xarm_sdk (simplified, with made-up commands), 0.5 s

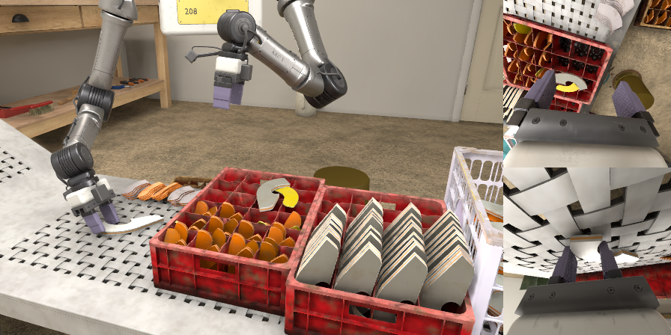R 398 -339 321, 26 33 -91, -79 62 0, 39. L 373 -15 607, 4 -15 -99, -88 46 -11, 94. Base. Camera 1337 -189 825, -90 22 -37, 24 97 0
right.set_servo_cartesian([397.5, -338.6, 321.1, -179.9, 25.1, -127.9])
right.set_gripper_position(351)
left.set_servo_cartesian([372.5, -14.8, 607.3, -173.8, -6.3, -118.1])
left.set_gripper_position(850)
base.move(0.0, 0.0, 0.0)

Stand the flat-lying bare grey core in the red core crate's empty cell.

right.set_servo_cartesian([397.3, -338.8, 321.4, -179.9, 25.0, -128.1])
right.set_gripper_position(469)
left.set_servo_cartesian([372.7, -15.1, 607.4, -173.8, -6.3, -118.1])
